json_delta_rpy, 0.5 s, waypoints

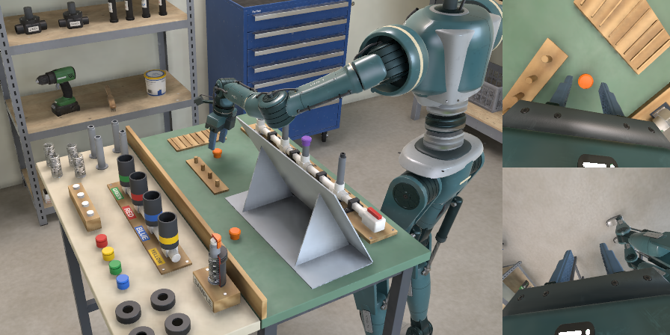R 269 -380 151, -1 0 -100, -96 27 1, 50. L 568 376 54, 19 6 -98, 26 -96 -1, 50. Base. Camera -743 1464 997, 62 -59 -52, -69 -73 1

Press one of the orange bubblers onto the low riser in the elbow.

{"right": {"position": {"x": 0.3, "y": 0.0, "z": 0.1}}, "left": {"position": {"x": 0.0, "y": -0.8, "z": -35.5}, "rotation": {"roll": 0.0, "pitch": -0.7, "yaw": 0.0}}, "base": {"forward": -0.2, "left": 0.0, "turn_left": 0.0}}
